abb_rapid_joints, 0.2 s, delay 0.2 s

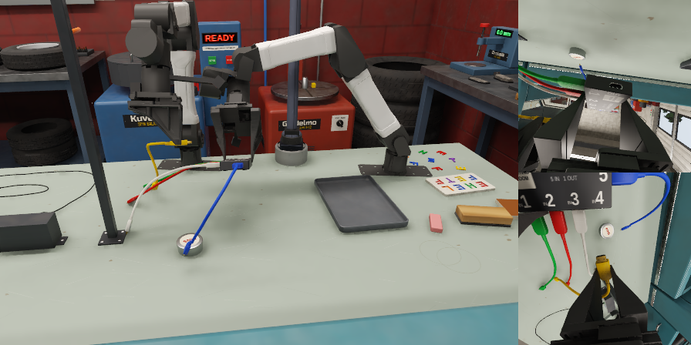R joints 4 -13 101 67 91 82, 357 -235 206, 42 2 -91, 89 21 41, 19. L joints 78 36 65 65 150 72, 282 -123 133, 87 7 -49, -6 100 3, 60. Camera 1056 -8 493, -89 -8 -46, -8 100 -1
T_ROB_R: MoveAbsJ [4.5,-12.7,100.7,67.4,90.7,81.9], vmax, fine, tool0;
T_ROB_R: g_MoveTo 19.0;
T_ROB_L: MoveAbsJ [77.6,36.3,65.5,64.8,149.6,72.2], vmax, fine, tool0;
T_ROB_L: g_MoveTo 59.5;

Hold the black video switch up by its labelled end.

T_ROB_R: MoveAbsJ [6.7,-11.8,104.1,62.2,93.1,88.9], vmax, fine, tool0;
T_ROB_R: g_MoveTo 9.0;
T_ROB_L: MoveAbsJ [79.1,38.7,63.0,64.8,153.3,75.3], vmax, fine, tool0;
T_ROB_L: g_MoveTo 49.5;
